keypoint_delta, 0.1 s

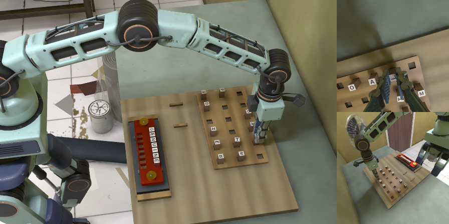R 259 1091 789, 0 100 0, 12 0 -99, 14. Base. Camera 1162, 0 78 62, 100 0 0

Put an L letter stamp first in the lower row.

R499473500502500486498500514 B500500500
